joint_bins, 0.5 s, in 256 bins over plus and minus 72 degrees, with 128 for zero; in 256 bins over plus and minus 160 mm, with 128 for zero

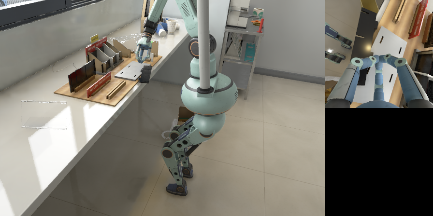R joints 24 17 124 47 60 -60, 339 3 934, 0 64 -77, 100 1 0, 0, tips 0 -6 145, 5 3 143, -5 3 143. Torso joints 244. Base. Camera -254 1450 1544, 25 -82 -52, -95 -32 5

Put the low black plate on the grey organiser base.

128 128 128 128 128 128 0 128 110 143 149 141 150 107 140 150 128 128 128 128
